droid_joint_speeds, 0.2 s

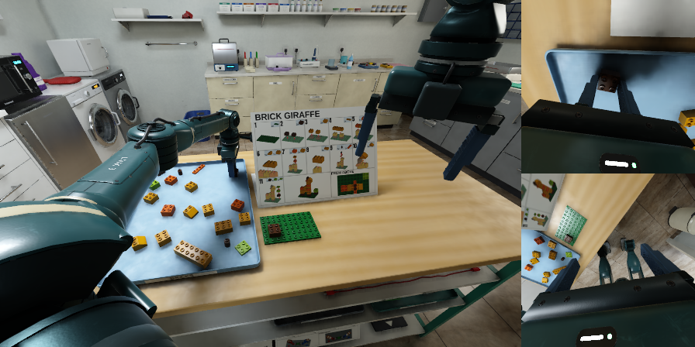R joints 122 9 -95 76 120 -98 67, 444 6 315, 0 0 -100, 0 -100 0, 110. L joints 83 42 -94 35 93 -80 -68, 582 483 23, 0 1 -100, -87 -49 -1, 36. Torso joints 378. Base. Camera 103 47 481, 68 43 -59, 54 -84 0

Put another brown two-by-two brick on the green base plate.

[0.00, 0.00, 0.00, 0.00, 0.00, 0.00, 0.00, 0.00, 0.00, 0.00, 0.00, 0.00, 0.00, 0.00, 0.00, 1.00, 0.000, 0.000, 0.000, 0.00]
